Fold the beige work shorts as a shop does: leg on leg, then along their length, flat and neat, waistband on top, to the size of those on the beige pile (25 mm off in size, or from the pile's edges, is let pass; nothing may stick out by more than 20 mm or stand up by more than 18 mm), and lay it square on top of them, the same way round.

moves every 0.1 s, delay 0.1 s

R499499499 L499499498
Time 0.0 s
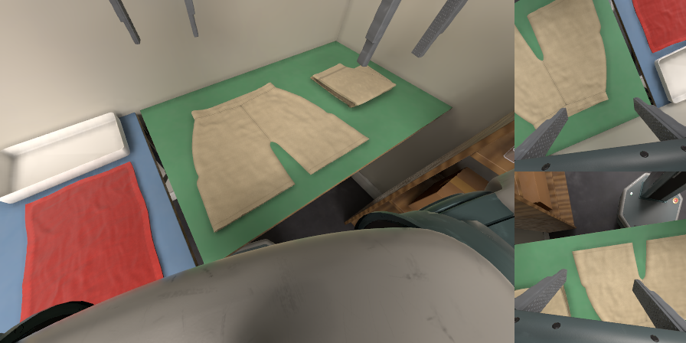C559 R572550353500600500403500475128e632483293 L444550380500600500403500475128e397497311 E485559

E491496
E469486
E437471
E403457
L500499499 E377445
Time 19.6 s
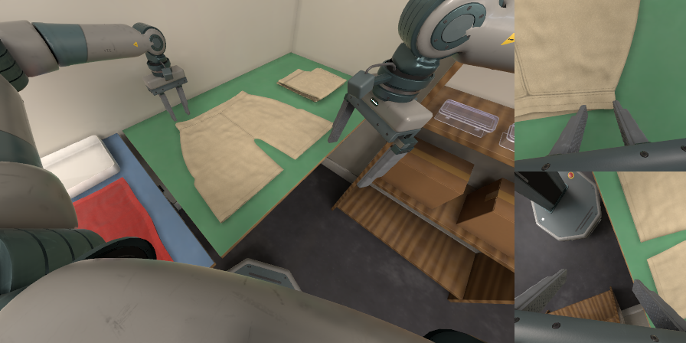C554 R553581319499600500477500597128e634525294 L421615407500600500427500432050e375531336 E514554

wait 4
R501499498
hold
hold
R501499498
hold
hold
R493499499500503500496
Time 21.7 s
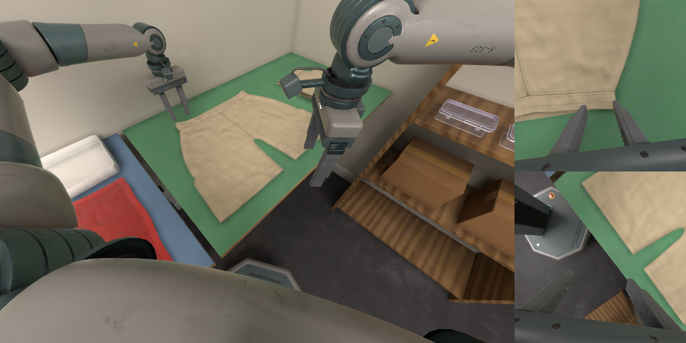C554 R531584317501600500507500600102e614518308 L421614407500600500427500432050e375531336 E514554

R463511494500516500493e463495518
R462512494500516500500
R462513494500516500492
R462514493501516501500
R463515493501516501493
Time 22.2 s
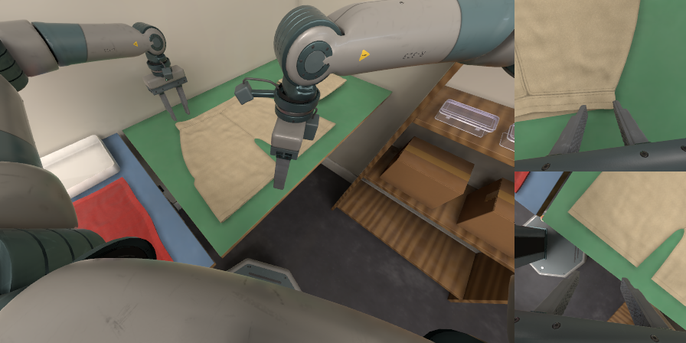C554 R513589316501600499531500595080e597516317 L421614407500600500427500432050e375531336 E514554

R464515493501516501500
R465516493500516501494
R466516492500515501500
R468516492500515500494
R469517493500513500500
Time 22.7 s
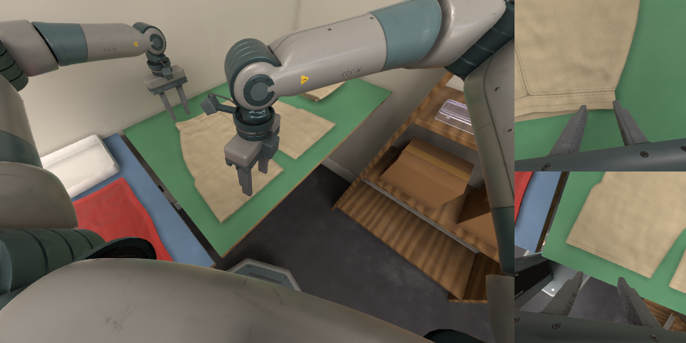C554 R496596313501600500554500584067e579517323 L421614407500600500427500432050e375531336 E514554

R471518493501510501496
R473520493501508501500
R475521493501507501496
R478522493500507500500
R480523493500506500497
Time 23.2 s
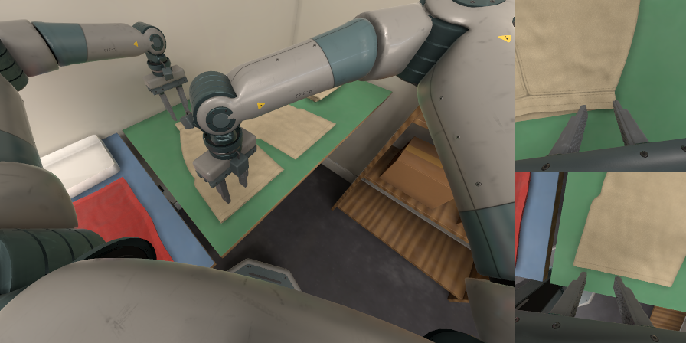C554 R483605311501600500567499574053e564521326 L421614407500600500427500432050e375531336 E514554

R482521493500505501500e479512503
R485518494500504501500
R491511496
hold
R500501499
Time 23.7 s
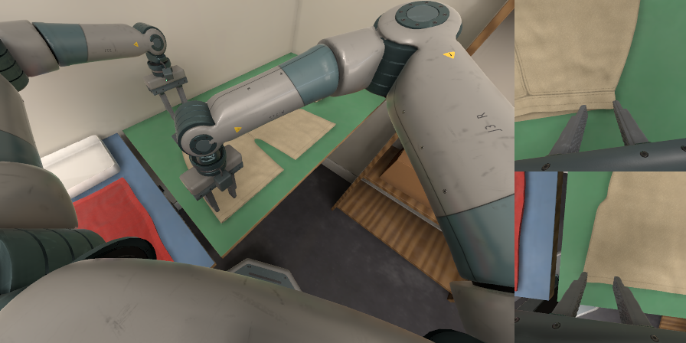C554 R475615308500600500573500568050e555526328 L421615407500600500427500432050e376531336 E514554

hold
hold
R501503499 L501503499
R501507499 L501507499
R502512499 L501512498
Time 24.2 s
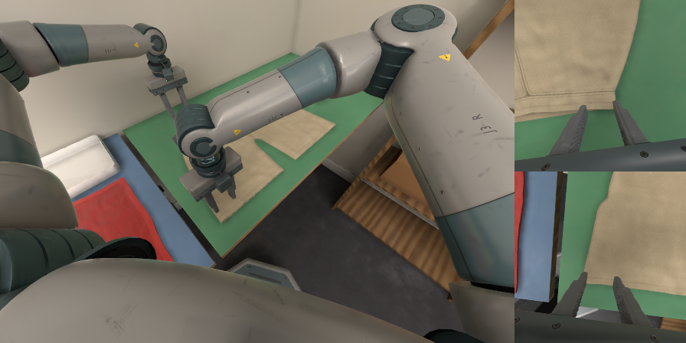C554 R475616308500600500573500568050e555527328 L421615407500600500427500432050e376531336 E514554

R502514499501500500500 L502514499
R502515498 L502516498
R502515498 L502516498
R501514498 L501514499
R502512499 L501512499
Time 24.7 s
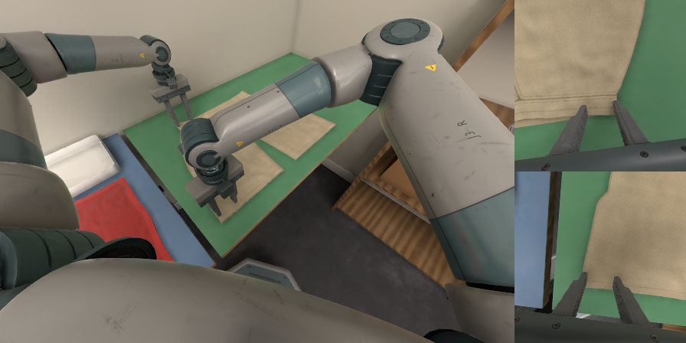C554 R476623308500600500573500568050e554531328 L422623407500600500427500432050e376534337 E514554

R501507499
hold
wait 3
L501499499
R501500499500501500500 L501500499
R501501499 L501502498
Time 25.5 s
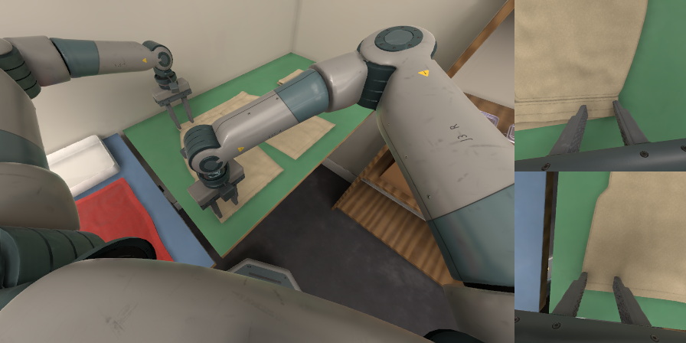C554 R476625308500600500573500568050e554533329 L422625407500600500427500432050e376536338 E514554

R501502499 L500503498
R500502499 L500503498
R500502499 L500503499
R500502499 L500503499
R501502499
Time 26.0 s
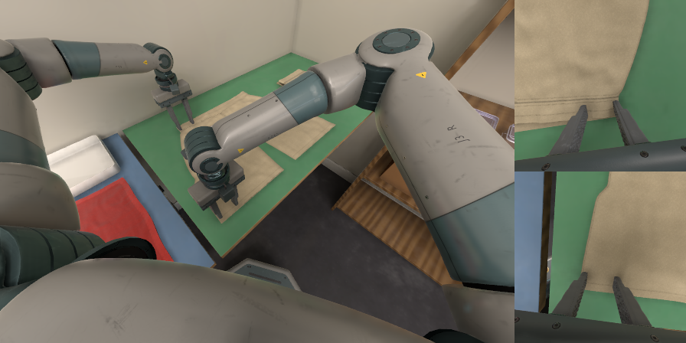C554 R476627308500600500574500568050e554534329 L422627407500600500427500432050e376537338 E514554

R501502500
R501502500
R500502500
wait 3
R501502500 L501503499
R502502500
R502502501500500501496 L502502500500500501495
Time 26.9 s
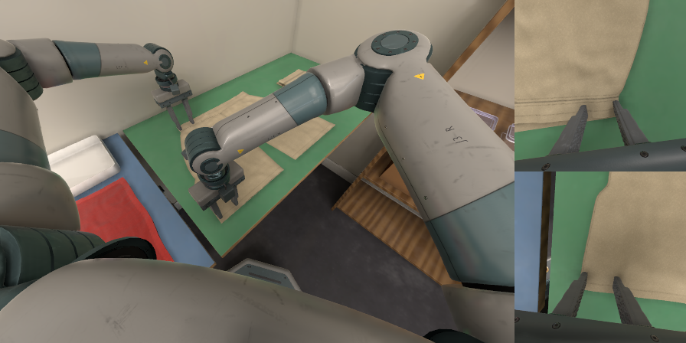C554 R476627309500600500574500568050e553535329 L422627407500600500427500432050e376537338 E514554

R503501502 L503502501
R503501502501500500493 L503503501500500500496
R503502502 L503502501
R503502501500500500497 L502502500500500500496
R504502502 L502502501
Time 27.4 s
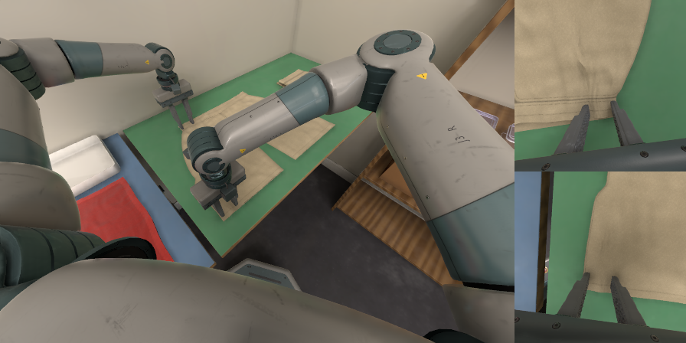C554 R476627309500600501573499568038e554534329 L423627408500600500427500432037e377537339 E514554

R504502502500500500495 L503502501500500500496
R504501502 L503503501
R503502502500500500496 L503503501500500500496
R503502502 L502502501
R503502502500500500497 L502502501500500501496
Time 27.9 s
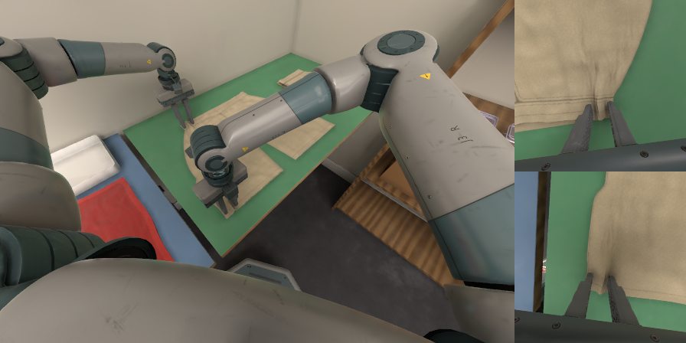C554 R477627310500600500573500568029e556535329 L424627409500600500427500432030e378537340 E514554

R504502502 L503502501
R504502501500500500495 L503502501500500500496
R504502501 L503503501
R503502501500500500497 L502503501500500500496
R503502502 L502502501
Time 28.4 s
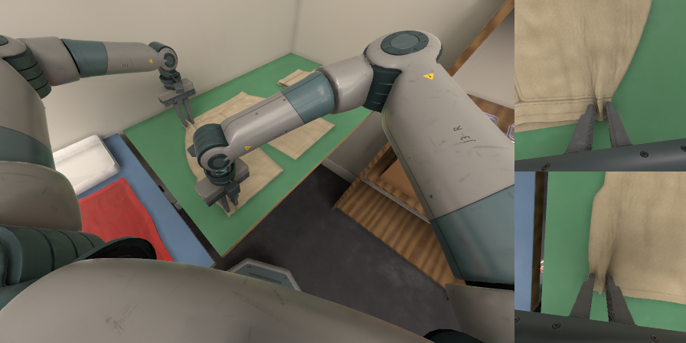C554 R478627311500600500573500568018e557535329 L425627409500600500427500432018e379537341 E514554

R503502502500500500495 L502502501500500500496
R503502502 L503503502
R503502501500500500494 L502502501500500500494
hold
hold
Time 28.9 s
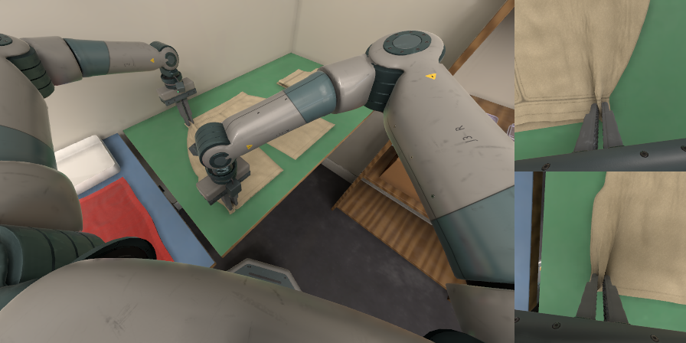C554 R479627312500600500573500568010e558535329 L426627410500600500427500432008e380537341 E514554

hold
R502502500501500500495
hold
L500503500
R501502499
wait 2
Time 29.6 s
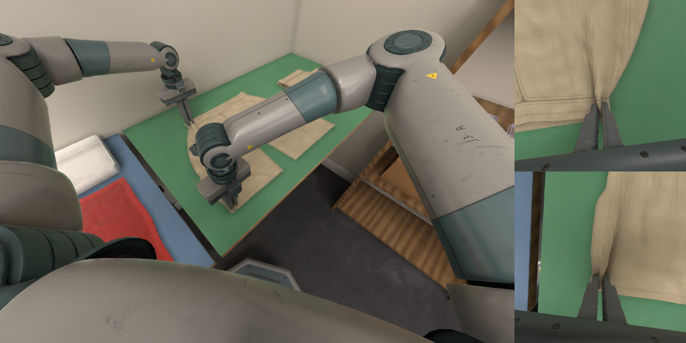C554 R479627312499600501573500568008e558535329 L426627410500600500427500432008e380537341 E514554

L500502499
hold
L500503499
hold
hold
hold
hold
hold
L500502499
hold
hold
L500503499
hold
hold
hold
hold
hold
hold
hold
hold
hold
L500502499
hold
hold
L500503499
hold
hold
hold
hold
hold
hold
hold
hold
hold
hold
L500502499
hold
hold
L500503499
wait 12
R501501499 L500502500
R502496500499501500500 L501500500500500501500
R502489500 L501497500500500502500
R503482501498500501500 L501495500
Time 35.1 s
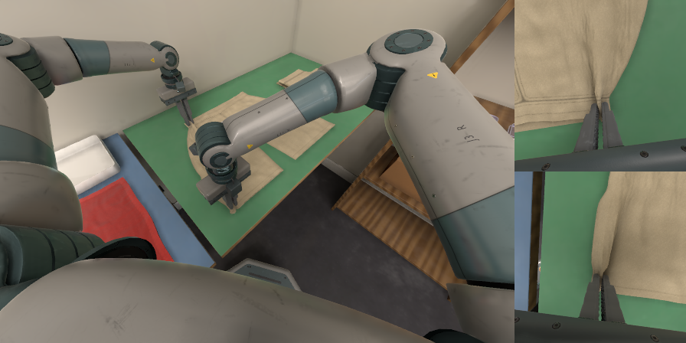C554 R479626312500600500573500568005e559534329 L426627410500600500427500432008e381537341 E514554

R503478502498500501500 L501492500500500503495
R504476502498500501500 L501489499500500503500
R504475502498500501490 L502488500500500503500
R505473504498500501500 L502489500500500503500
R506471505497500501500 L503489501500500503500
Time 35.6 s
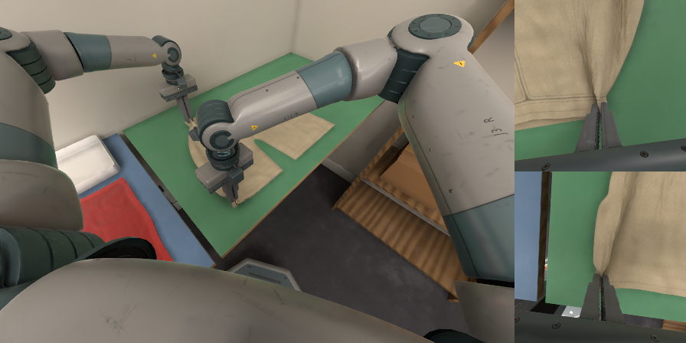C554 R481616313498600497573503568004e563530328 L426623410496600499427497432005e382535342 E514554

R507470506497500501500 L503488501500500504500
R509469508496500502500 L503487501500500504500
R510468509496500502500 L504487501500500504500
R511468510496500501500 L504487502500501504500
R512469511496500501500 L505487503500501505500
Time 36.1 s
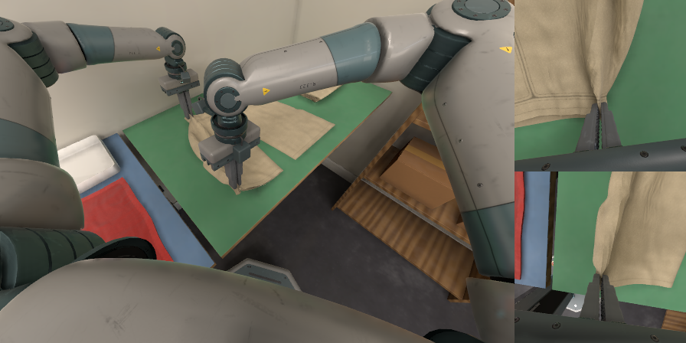C554 R484602317496600492573509568004e570524326 L427618411491600499427493432005e385532343 E514554

R513469512496500501500 L505487503499500505500
R514470513496500502500 L506487503499500505500
R515471513497500501500 L507487503500500505500
R515473513497500501500 L506488503500500505500
R516475514497500501500 L506488503500501505500
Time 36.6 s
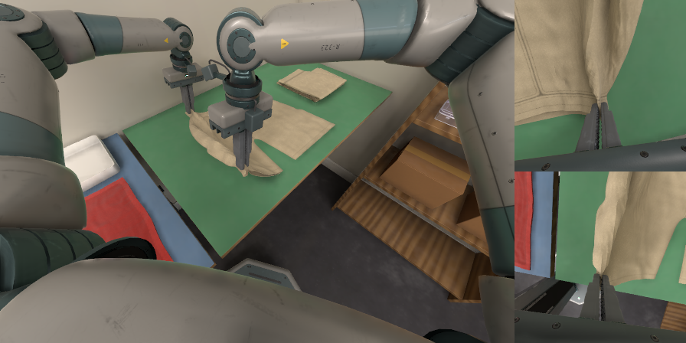C554 R490589323494599486573514567004e578520324 L430613413483599499428487432005e391529346 E514554

R516477515496500501500 L506489503499501505500
R517478516496500501500 L507489503499501504500
R518479515497499501500 L507490503499500504500
R518480515497499501500 L506490503500500504500
R517481515498500501500 L506490503500500504500
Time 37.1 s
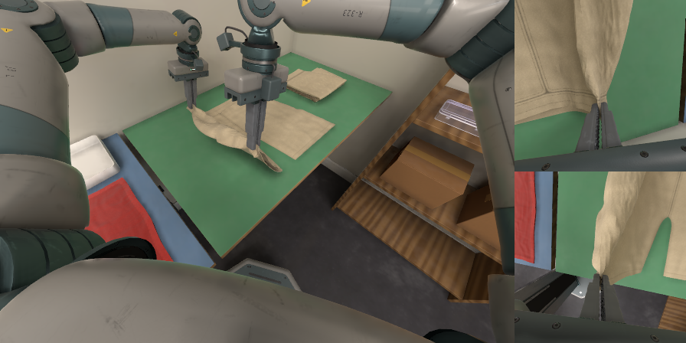C554 R497579331492598481572519567004e584518322 L432609415477597497428481433005e397527349 E514554

R517483515498500501500 L505490503500500504500
R516486514498500501500 L505492503499501504500
R516488513497500501500 L505493503
R515489512 L505493502499500503500
R513490510498500501500 L505494502500500503500
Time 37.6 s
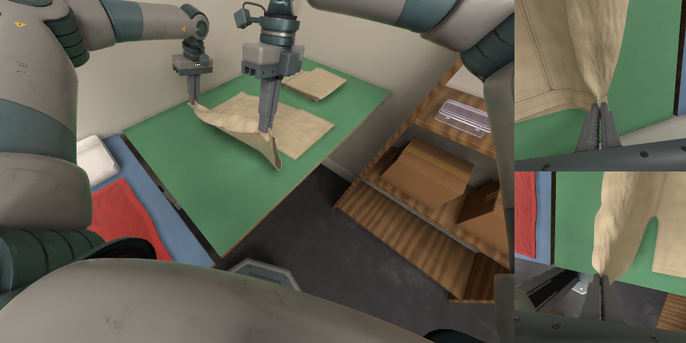C554 R505572338490597477572523566004e589517320 L434605417472596497429477434005e403525351 E514554

R509493506
L501497499
hold
hold
hold
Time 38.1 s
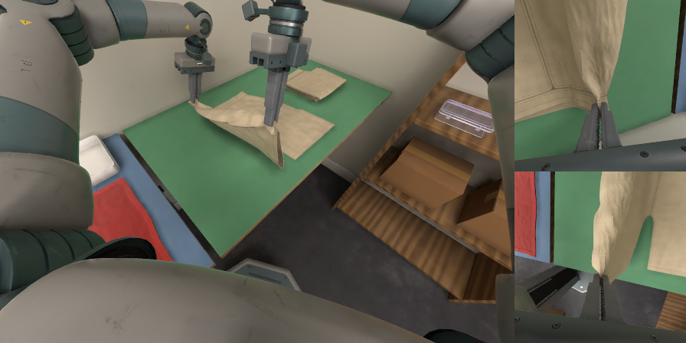C554 R507570340490596476572524566004e590518320 L435604417470595497429476434005e405525352 E514554

hold
hold
B502499500
B509494500
B520487500
B530480501
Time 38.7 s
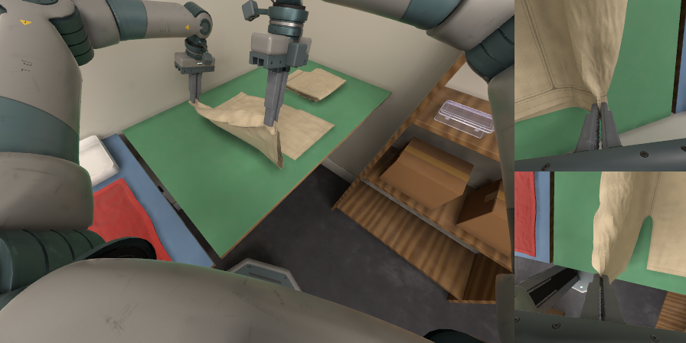C554 R508570340490597476572524566004e591518320 L436604418470595497429476434005e406525352 E514554

B538475501
B544471501
B547470501
B545471502
R499498497 B541473501
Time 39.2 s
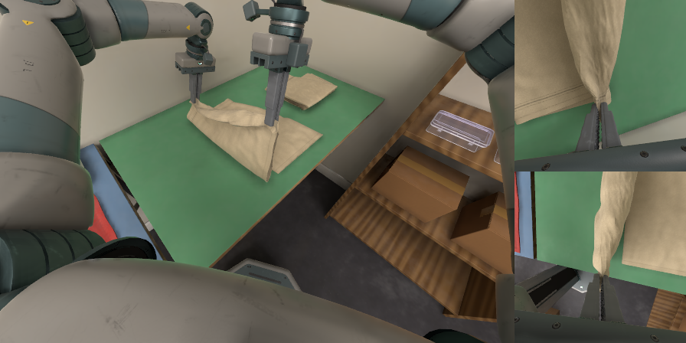C554 R508571340489596476572524565004e590518320 L436604418470595497429475434005e405525352 E514554

B536476501
B528482501
B518488500
hold
hold
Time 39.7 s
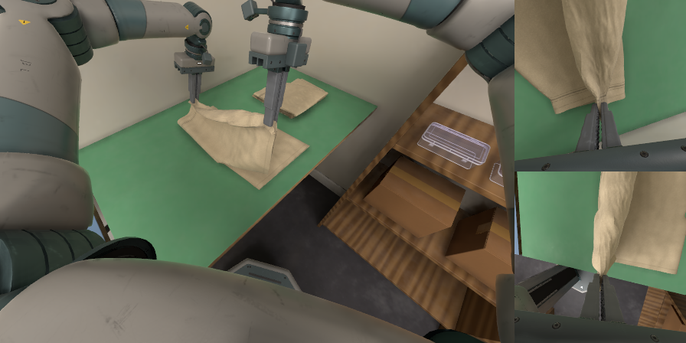C554 R507571340489596475572525565004e589517319 L435604417470595497429475434005e404524351 E514554

hold
hold
hold
hold
hold
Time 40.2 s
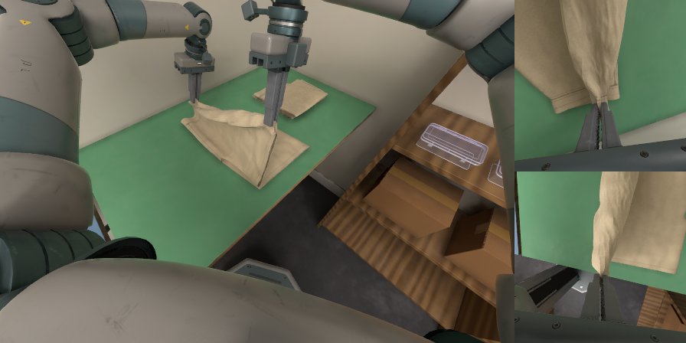C554 R507570340490596476572524566004e590518320 L435604418470595497429476434005e405525352 E514554

hold
hold
hold
hold
hold
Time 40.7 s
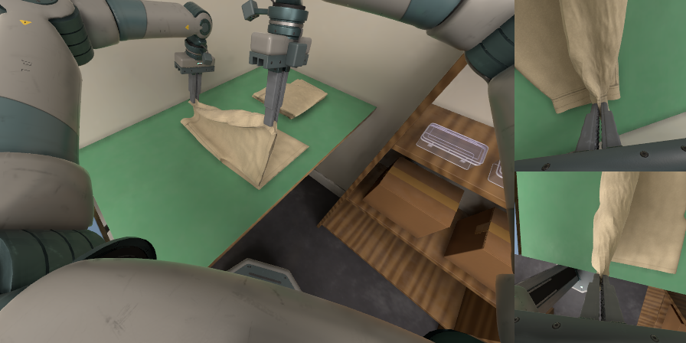C554 R507570340490596476572524566004e590517320 L435604417470595497429476434005e405525352 E514554

hold
hold
hold
hold
hold
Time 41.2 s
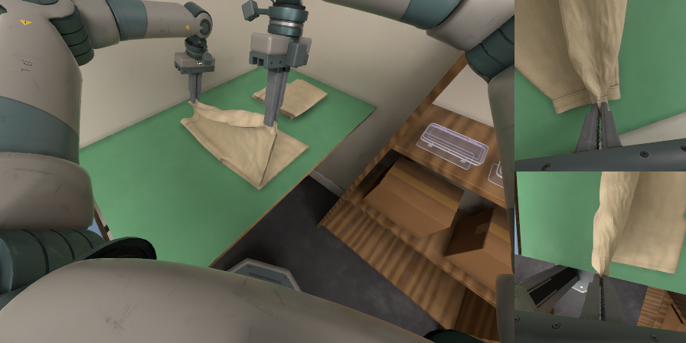C554 R507570340490596476572524566004e590517320 L435604417470595497429476434005e405525352 E514554

hold
hold
hold
hold
hold
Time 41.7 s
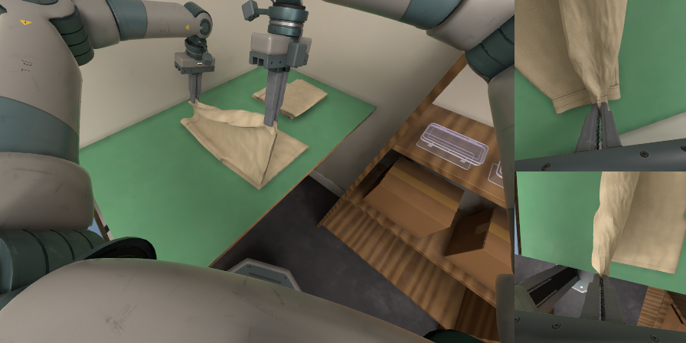C554 R507570340490596476572524566004e590517320 L435604417470595497429476434005e405525352 E514554

hold
hold
hold
hold
hold
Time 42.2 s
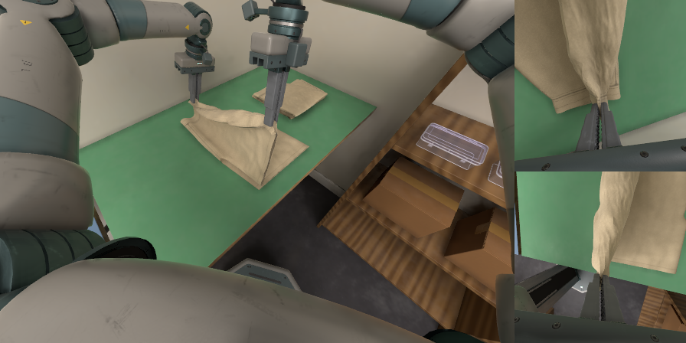C554 R507570340490596476572524566004e590517320 L435604417470595497429476434005e405525352 E514554

hold
hold
R504502502499500501500 L501499500500500501500
R508505506498500501500 L502500501500500502500
R512507509497500502500 L503501501499501503500
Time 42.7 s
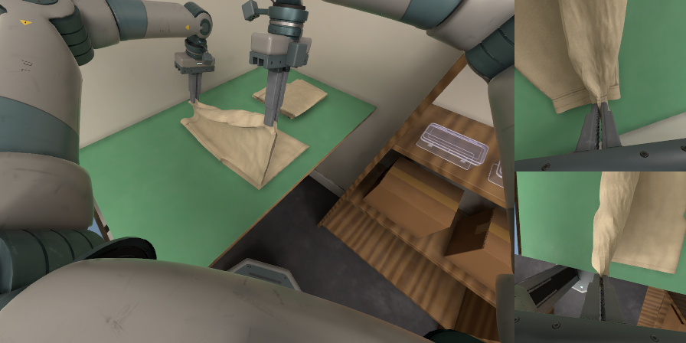C554 R508571340489596476571524566004e591518320 L435604418470595497429476434005e406525352 E514554

R513508511497500502500 L504502502499501504500
R513510511497499502500 L504502502499501504500
R514512511497499502500 L504502503499501504500
R514513512497499502500 L503503503499501504500
R515514513496500503500 L503503503499501504500
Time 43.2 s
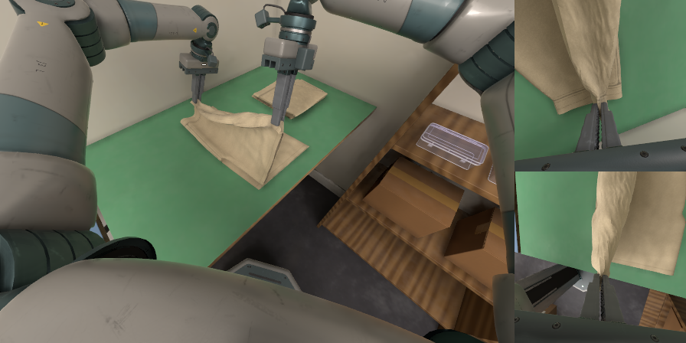C554 R513575346487595471570530565004e593523320 L437606419465594496430471435005e411526354 E514554

R516515514496500503500 L504504503499501504500
R516517513496500503500 L504504503499501505500
R516518513496499503500 L504505503499501505500
R516519513495499503500 L504505503499501505500
R516519513495499503500 L504506503499501505500
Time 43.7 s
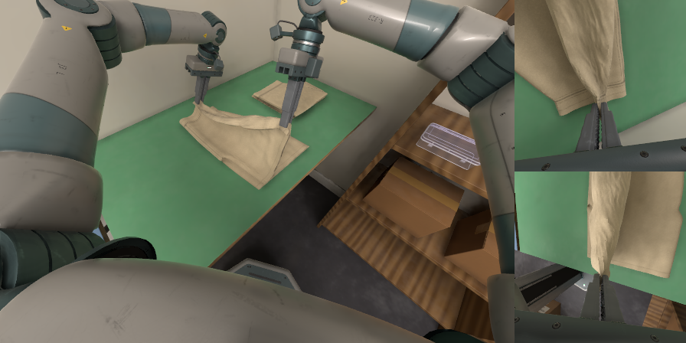C554 R520583352482592465568537563004e596531321 L438608421459591495431465437005e417528356 E514554

R515520513495500503500 L504506503499501505500
R515522512496500503500 L503506503498501505500
R515523512496500504500 L503506502498501505500
R514524511496499504500 L503507502498501506500
R514525511496499504500 L503507502498501506500
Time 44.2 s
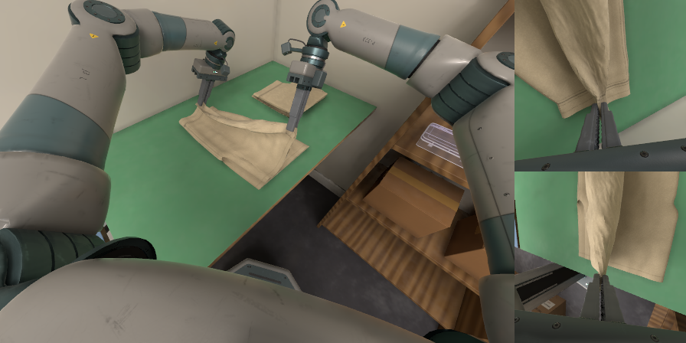C554 R527593359478588458566546560004e596540322 L440612423453588493433459438005e425532358 E514554

R513526510496499504500 L502508502498501505500
R512526509496500504500 L502508502498501505500
R511525508496500504500 L501508501498501505500
R510524507496500504500 L502508501498501505500
R509524506496500504500 L502508501498501504500
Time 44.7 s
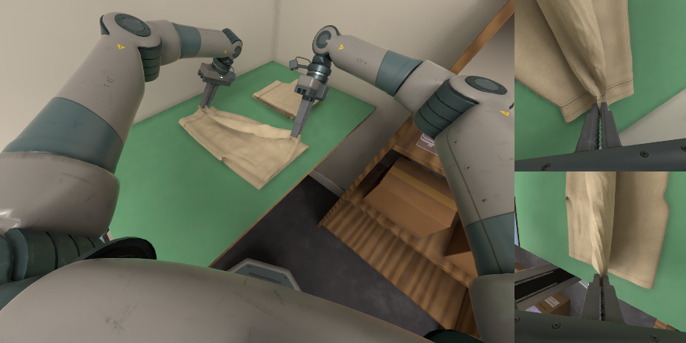C554 R532605364472583451562554557004e594550323 L441616424446584491435452441005e434537360 E514554

R507523505496500503500 L502508501498501504500
R505522503496500503500 L501508501498501504500
R505521502497500503500 L500507500499501504500
R505520502497500503500 L500507500499501504500
R504519501497500503500 L500507499499501503500
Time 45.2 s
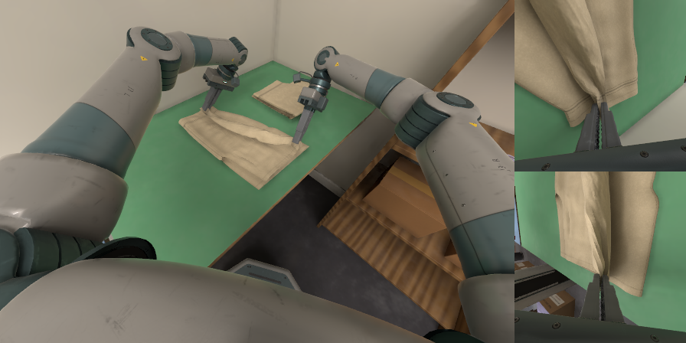C554 R535616366467578446558561553004e590558323 L442620425441580489438446443005e441543360 E514554

R503517501498500503500 L501506500498501503500
R503515500498500503500 L500505499
R502509499 L500503499499500502500
hold
hold
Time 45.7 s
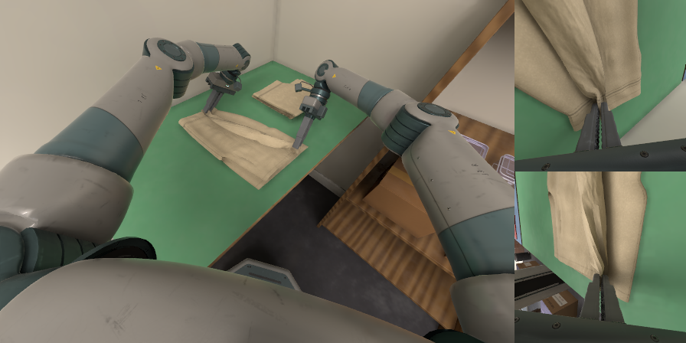C554 R537623368464574444556566551004e586563324 L442623426438578487439443445005e447547360 E514554

hold
hold
R498494496501500499500 L498497497501500500500
R495487493502500498500 L496494496501500499500
R493482491503500498500 L495491495502500498500
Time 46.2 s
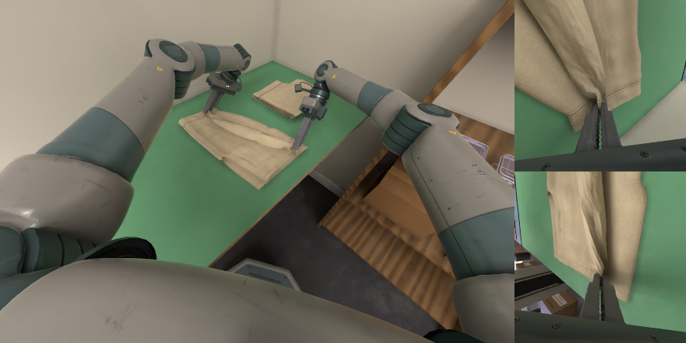C554 R536623367464575444556565551004e586563324 L442623426438577487440443444005e447547360 E514554

R491479489503500498500 L494489493502500497500
R490477488503500497500 L494488492501499497500
R489476488503500497500 L494487492501499496500
R488475487503500497500 L494487492501499496500
R488474486503500497500 L493486492502499496500
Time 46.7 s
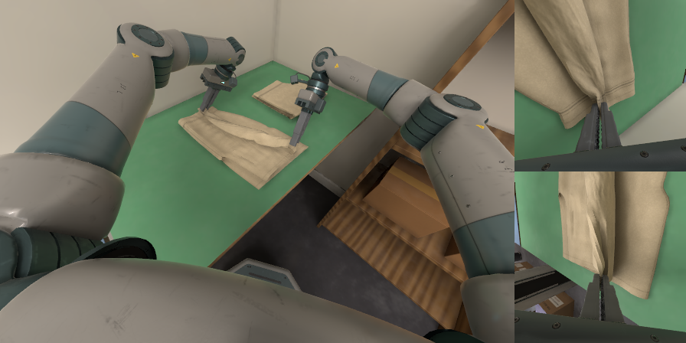C554 R532613363468579448559559555004e593557322 L439619424442581489437447443005e437540360 E514554

R486473485504500496500 L493486491502499496500
R486471484504500496500 L492486491502499496500
R484471483505500496500e503478500 L492486490501499495500
R484471483505501497500e503476499 L492486490501499495500
R483471482505501497500e500477500 L492486489502499495500
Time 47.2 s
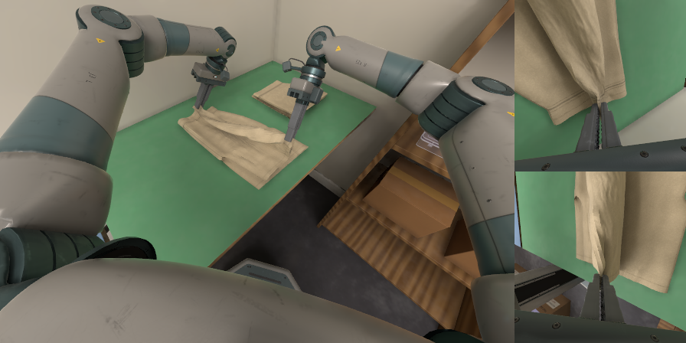C554 R525601356473585454563551558004e597549322 L436613420448585490435453440005e425533358 E514554

R483470481505501496500 L491486489502499496500e478489493
R482469481505500496500 L491486489502499496500e479488493
R482470481505500496500 L491486489501499495500e480489493
R482472480505500497500 L490488488501499495500
R481473480505501497500 L491488489501499495500
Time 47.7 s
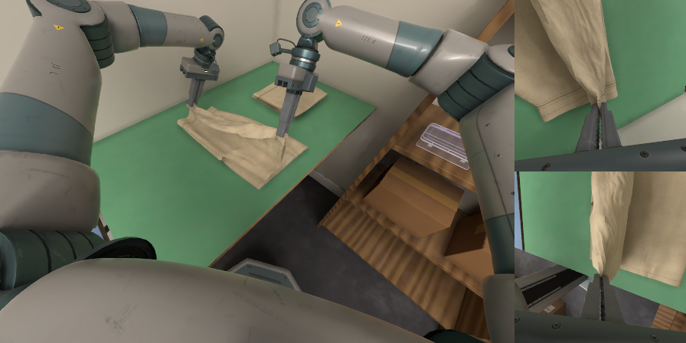C554 R516588349479590461566542562004e597537321 L432607416455589492432460438005e414527355 E514554

R481475480505501497500 L491488489502499496500
R481478479504500496500 L491488489502499496500
R481480479504500496500 L491489489502499496500
R481482480504500496500 L491490489501499496500
R482484481504500497500 L492491489501500496500
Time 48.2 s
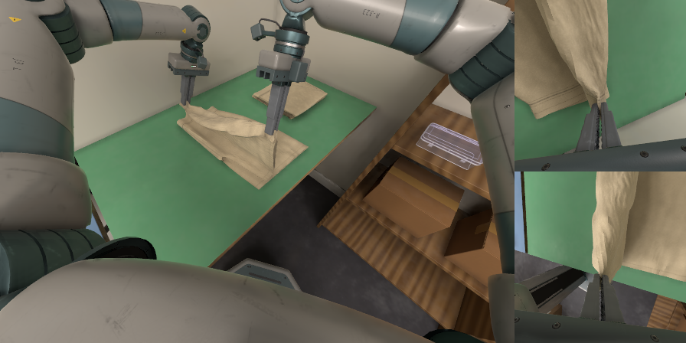C554 R507578340484593468569534564003e593527321 L427603411461592493431466436005e403523350 E514554

R483486481504500497500 L492491490501500497500
R484488482504501497500 L493492490501499497500
R484489482504500497500 L493492491501499497500
R485490484503500498500 L494493492501499497500
R487492486503500498500 L494494493
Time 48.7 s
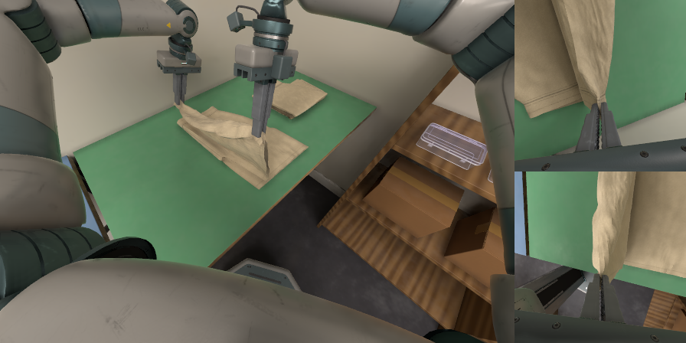C554 R499572332489596474571526566003e587518321 L423599408466594494430471435005e394522346 E514554

R492495490 L497496495501500499500
L499497497501500499500
hold
hold
hold
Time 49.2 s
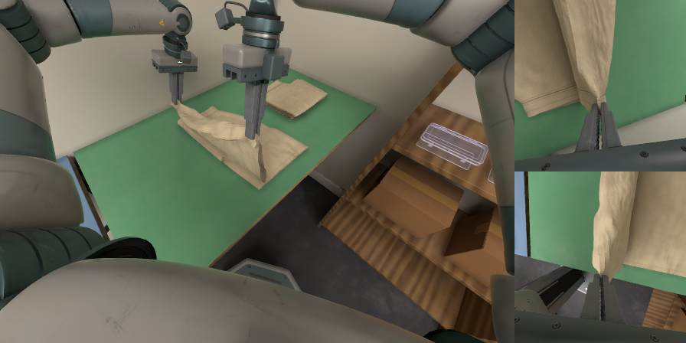C554 R496571330490597476571524566003e584515321 L422599406468595495429472435005e391521344 E514554

hold
hold
hold
hold
hold
hold
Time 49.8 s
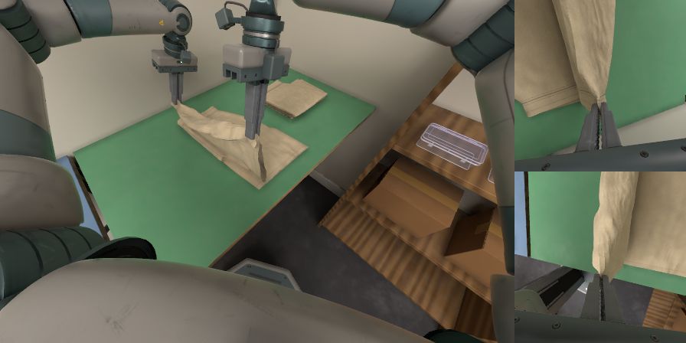C554 R496571330490596476571524566003e584515321 L422599406468595495429472435005e391521344 E514554

hold
hold
R497498496 L498498496501500499500
R494497492501500499500 L496497494501500498500
R490495489 L493495491
R488495487502500499500 L491495490501500498500
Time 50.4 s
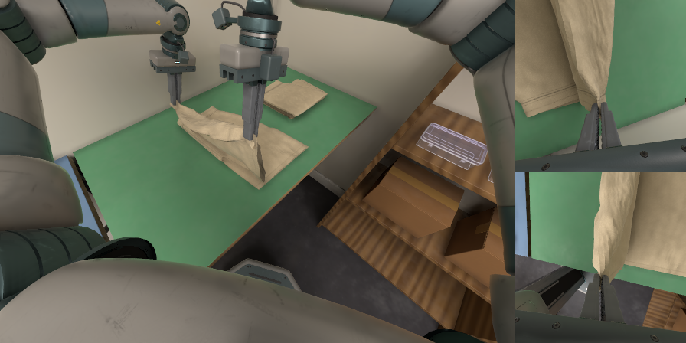C554 R495571328490597476571524566003e583515321 L421598405469595495429474435005e389521343 E514554

R487495486 L490494488501499497500
R487495485502501499500 L490494488501499497500
R486494484 L489494487501500497500
R485494484502500499500 L489494487502500497500
R485494484 L488494487502500497500
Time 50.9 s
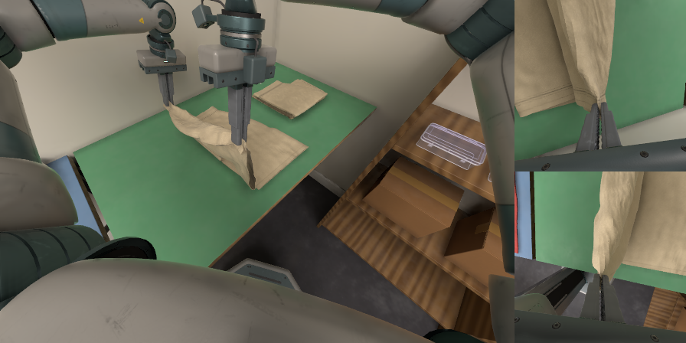C554 R488569323491597479572521566003e578511321 L416596400473596496428477434005e381521338 E514554

R485495484502500499500 L489494487501499497500
R486495485 L490495488501499497500
R487495487 L491495489e488499489
R489495488501500500500 L492495490501500498500
R491496489502500499500 L494495491
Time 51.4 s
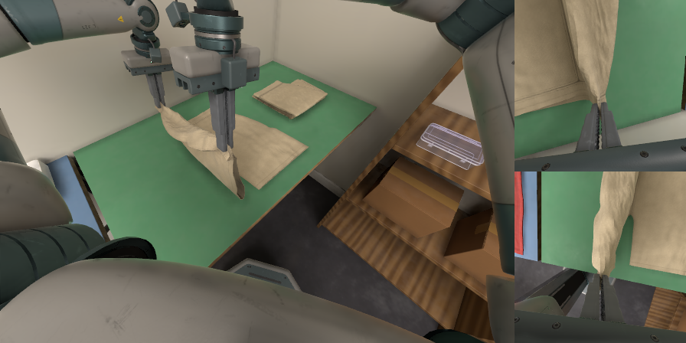C554 R481567317492598480572519567003e571507321 L411594396477597498428482433005e373522332 E514554

R495497493 L496496494501500499500
hold
hold
hold
hold
